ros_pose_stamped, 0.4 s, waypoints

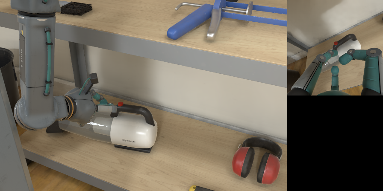R 17 -575 300, -5 -89 -44, -57 39 -72, 9, tips 0 0 147, 17 9 108, -17 9 108. Camera -479 83 842, 41 -74 -54, -88 -47 -3
pose: {position: {x: 0.0167, y: -0.5749, z: 0.3003}, orientation: {x: 0.239, y: -0.816, z: 0.496, w: 0.178}}
gripper: {position: 0.0095}
thumb: {thumb_x: 0.0000, thumb_y: 0.0001, thumb_z: 0.1468}
index: {index_x: 0.0167, index_y: 0.0091, index_z: 0.1083}
middle: {middle_x: -0.0167, middle_y: 0.0094, middle_z: 0.1083}

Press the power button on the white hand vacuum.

pose: {position: {x: 0.0165, y: -0.5516, z: 0.2999}, orientation: {x: 0.247, y: -0.816, z: 0.491, w: 0.180}}
gripper: {position: 0.0100}
thumb: {thumb_x: 0.0000, thumb_y: 0.0001, thumb_z: 0.1469}
index: {index_x: 0.0168, index_y: 0.0091, index_z: 0.1082}
middle: {middle_x: -0.0162, middle_y: 0.0092, middle_z: 0.1083}
